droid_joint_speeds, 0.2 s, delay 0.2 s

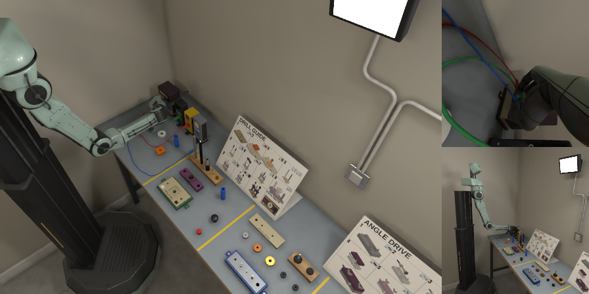R joints -52 13 70 58 -50 -119, 346 566 60, 33 56 -76, -69 69 21, 0, tips 23 42 128, 26 68 131, 8 55 75, -14 52 67. Torso joints 825. Base. Camera 741 -776 1379, -4 63 -77, 100 6 0

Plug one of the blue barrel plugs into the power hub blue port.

[0.01, 0.04, -0.05, 0.01, 0.00, -0.01, 1.00, 0.000, 0.000, 0.000, 0.000, 0.000, 0.000, 0.000, 0.000, 0.000, 0.000, 0.000, 0.000, 0.000, 0.000, 0.000, 0.00]
